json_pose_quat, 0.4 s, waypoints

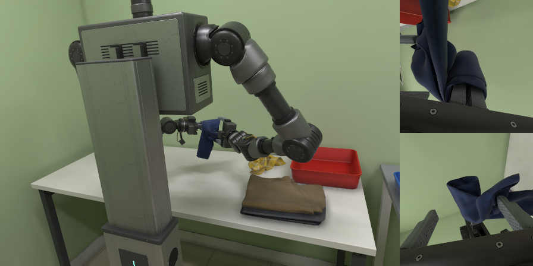R 479 -67 249, 73 68 0, -12 13 -98, 100. L 527 10 252, 67 -72 -17, 74 64 21, 4. Base. Camera -715 -499 636, 87 39 -30, 39 -92 -8
{"right": {"position": [0.479, -0.067, 0.249], "rotation": [0.672, -0.620, 0.337, -0.225], "gripper": 0.100}, "left": {"position": [0.527, 0.010, 0.252], "rotation": [0.613, 0.380, 0.665, -0.193], "gripper": 0.004}, "base": [0.000, 0.000, 0.000]}

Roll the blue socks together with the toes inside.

{"left": {"position": [0.527, 0.010, 0.251], "rotation": [0.613, 0.379, 0.666, -0.194], "gripper": 0.000}}
